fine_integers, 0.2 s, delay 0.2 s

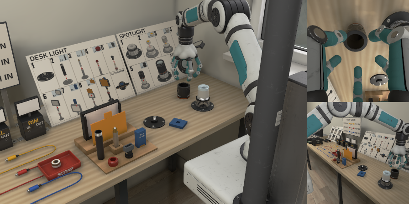R 701 -209 113, -1 0 -100, -61 79 1, 71, tips 0 -44 146, 41 -14 146, 26 35 146, -26 35 146, -41 -13 147. Base. Camera -424 683 753, 74 -47 -48, -55 -84 -2
70126,-20941,11278,10030,-29631,-77,7114,0,-4359,14642,4103,-1354,14608,2587,3508,14615,-2557,3525,14632,-4060,-1306,14665,0,0,0

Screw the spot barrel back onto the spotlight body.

70594,-20931,8466,10172,-29694,-16,7095,0,-4367,14640,4160,-1352,14603,2602,3511,14609,-2557,3539,14626,-4095,-1307,14673,3,0,1
